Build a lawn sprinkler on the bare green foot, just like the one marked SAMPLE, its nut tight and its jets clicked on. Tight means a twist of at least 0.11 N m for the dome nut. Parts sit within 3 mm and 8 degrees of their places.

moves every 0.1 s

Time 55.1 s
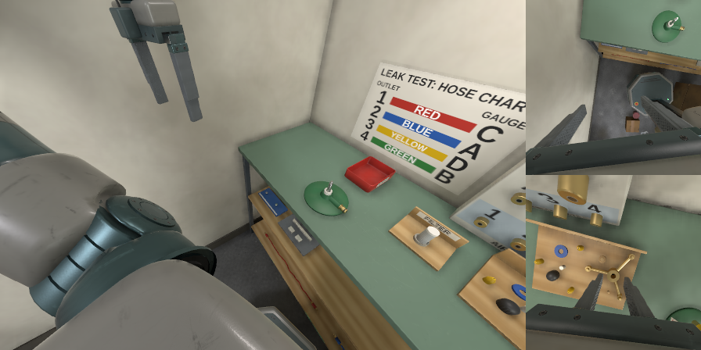C544 R665607238500600500558500418049e650550155 L454542346500600500577500436128e379492310

hold
hold
R500507500
R500514501
R500519501e500501500 Le501500501
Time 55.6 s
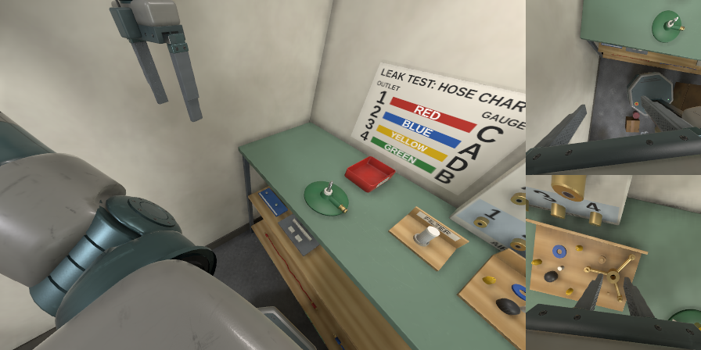C544 R665609238500600500558500418049e650551155 L454542346500600500577500436128e379492310

R499517501
R499512500
hold
hold
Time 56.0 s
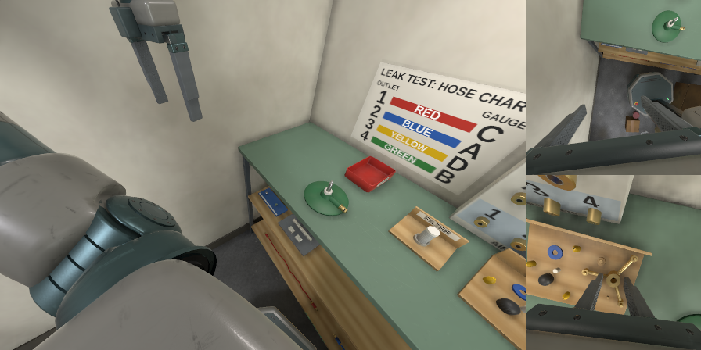C544 R665613238500600500558500418049e650551155 L454542346500600500577500436128e379492311

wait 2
R499499499500500500460
R499499499500500500460
R499499499500500500460
hold
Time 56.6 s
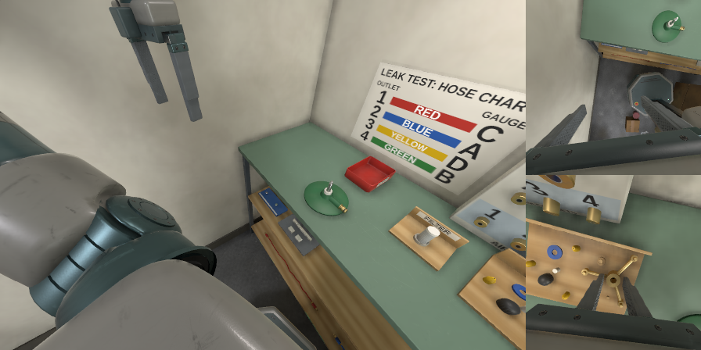C544 R665613238500600500558500418044e650551154 L454542346500600500577500436128e379492311

R500499500500500500460
R500499500500500500490
R500499500500500500490
R499499500500500500490
R499498500
R499493500
R499485500
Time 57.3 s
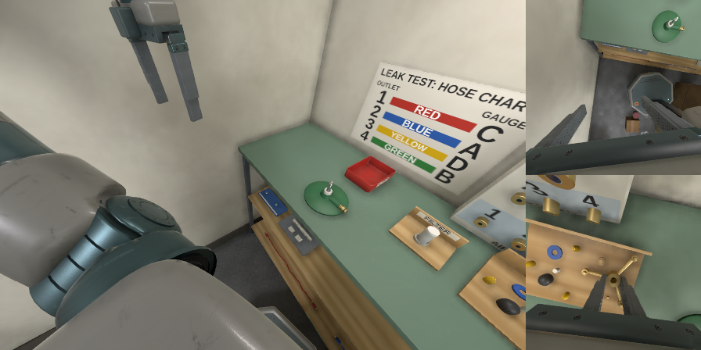C544 R665613238500600500558500418032e650551155 L454542346500600500577500436128e379492311

R499475499
R499469499
R500469499
R500474500
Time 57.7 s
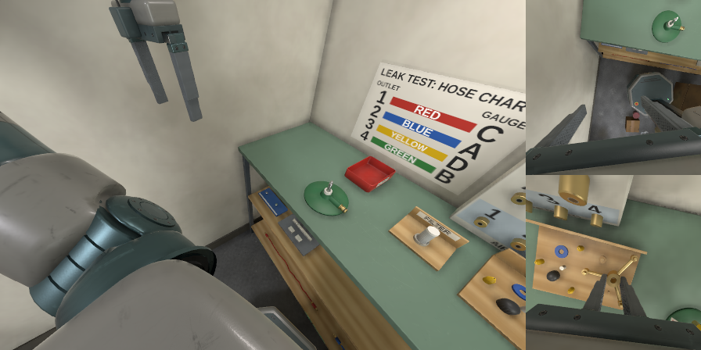C544 R665605238500600500558500418032e651549155 L454542346500600500577500436128e379492311

R500482500
hold
hold
hold
